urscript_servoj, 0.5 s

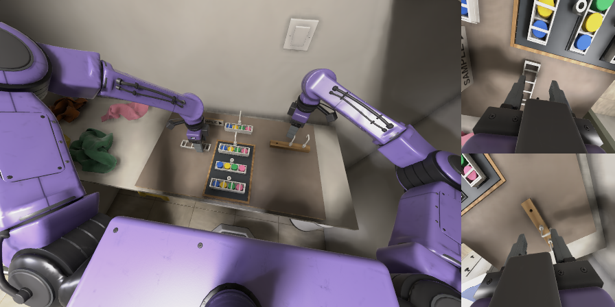R joints 83 39 101 88 -56 -118 19, 556 -179 141, 0 0 -100, 93 -36 0, 51. L joints 134 26 26 110 -41 -54 -26, 471 194 81, 0 0 -100, -100 -5 0, 51. Torso joints 779. Base. Head 9 59. Camera 118 11 629, 51 8 -86, 15 -99 0
servoj([1.4422, 0.6862, 1.7575, 1.5378, -0.9805, -2.0589, 0.3306]) # right
rq_move(117) # right
servoj([2.3356, 0.4528, 0.4596, 1.9191, -0.7122, -0.9359, -0.4599]) # left
rq_move(117) # left
set_torso([0.779])
set_base([0.000, 0.000, 0.0000])
set_head([0.1515, 1.0296])

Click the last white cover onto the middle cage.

servoj([2.2833, 0.5342, 0.4351, 1.8400, -0.7461, -0.9629, -0.6304]) # left
set_base([0.000, 0.000, 0.0002])
set_head([0.1515, 1.0286])
